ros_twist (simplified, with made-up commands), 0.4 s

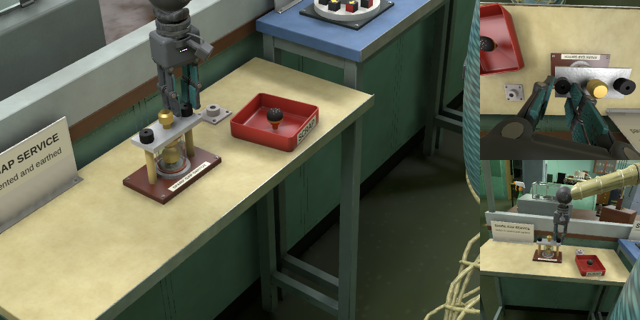R 720 47 135, 1 1 -100, 49 87 1, 30. Base. Camera 11 1174 918, 38 -72 -58, -90 -43 -6

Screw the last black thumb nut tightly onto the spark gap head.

twist: {linear: {x: 0.004, y: 0.022, z: 0.000}, angular: {x: -0.02, y: 0.00, z: 1.60}}
gripper: {position: 0.000}
cmd_vel: {linear: {x: 0.000, y: 0.000}, angular: {z: 0.000}}
